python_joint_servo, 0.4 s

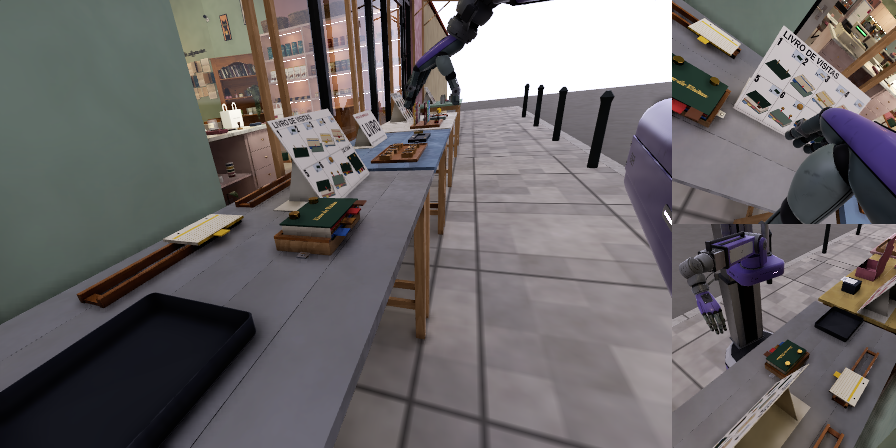R joints 55 97 64 31 -76 -57, 470 -429 1068, 0 0 -100, 100 0 0, 93, tips 15 -10 122, 21 103 119, 4 105 123, -13 105 119, -28 102 98. Torso joints 700. Base. Camera 208 325 1107, 57 -73 -39, -81 -57 -12
arm.servo_j([0.967, 1.699, 0.064, 0.534, -1.332, -0.998])
arm.gripper.move(0.093)
arm.move_thumb(0.015, -0.010, 0.122)
arm.move_index(0.021, 0.103, 0.119)
arm.move_middle(0.004, 0.105, 0.123)
arm.move_ring(-0.013, 0.105, 0.119)
arm.move_little(-0.028, 0.102, 0.098)
torso.move(0.700)
base.move(0.000, 0.000, 0.000)

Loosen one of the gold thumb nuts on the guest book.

arm.servo_j([0.969, 1.699, 0.064, 0.536, -1.333, -1.000])
base.move(0.032, 0.019, 0.002)
